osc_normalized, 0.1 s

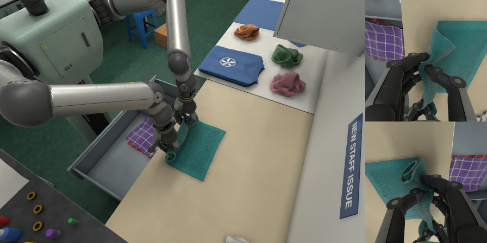R 562 -56 873, -1 5 -100, -100 1 1, 2, tips 0 -5 142, 23 0 143, 0 15 148, -23 5 145. L 557 91 873, -3 -4 -100, 100 1 -3, 2, tips 0 5 142, 23 -4 144, 0 -14 147, -23 -7 145. Base. Camera 832 -357 1592, -32 49 -81, 87 49 -4

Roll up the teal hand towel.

[0.000, 0.000, 0.000, 0.004, 0.005, 0.001, 1.00, 0.000, 0.000, 0.000, 0.000, 0.000, 0.000, 0.000, 0.000, 0.000, 0.000, 0.000, 0.000, 0.000, 0.000, 0.000, 0.003, 0.005, -0.003, 1.00, 0.000, 0.000, 0.000, 0.000, 0.000, 0.000, 0.000, 0.000, 0.000, 0.000, 0.000, 0.000, 0.000, 0.000, 0.000]
